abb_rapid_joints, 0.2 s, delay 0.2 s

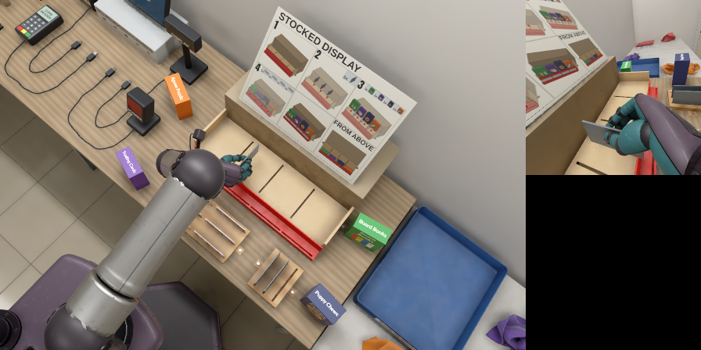R joints -2 76 29 93 60 -79 33, 623 62 155, 77 -3 -64, 3 -100 8, 0, tips 16 39 124, 21 54 126, 4 53 125, -12 51 122, -28 50 109. Torso joints 924. Base. Camera 229 -215 1322, 31 17 -94, 61 -79 7
MoveAbsJ [-1.8,76.4,28.5,92.8,59.9,-78.9,32.9], vmax, fine, tool0;
g_MoveTo 0.0;
Set_thumb [15.6,38.6,124.0];
Set_index [21.2,53.5,125.6];
Set_middle [3.7,52.7,125.1];
Set_ring [-12.3,50.8,121.9];
Set_little [-27.6,50.0,108.8];
Set_torso [923.8];
Set_base [0.0,0.0,0.0];

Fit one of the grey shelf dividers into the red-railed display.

MoveAbsJ [-6.3,80.8,30.5,82.8,61.3,-80.1,28.0], vmax, fine, tool0;
Set_thumb [16.0,49.1,119.9];
Set_index [20.2,46.9,123.4];
Set_middle [3.9,50.7,124.3];
Set_ring [-12.2,48.7,120.6];
Set_little [-28.0,50.0,109.3];
Set_base [-0.1,0.1,0.0];
